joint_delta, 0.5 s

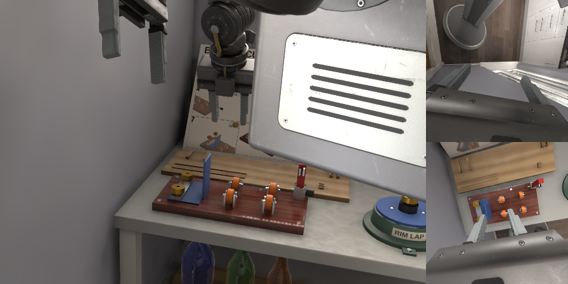R joints 106 19 -130 122 -72 -10 73, 456 -266 1065, 14 -32 -94, -91 -42 1, 46. L joints 123 -13 -124 92 -70 59 -163, 393 46 1222, -42 34 -84, -19 88 44, 110. Torso joints 909. Camera -72 497 1358, 56 -75 -35, -79 -61 5

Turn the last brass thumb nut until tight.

done
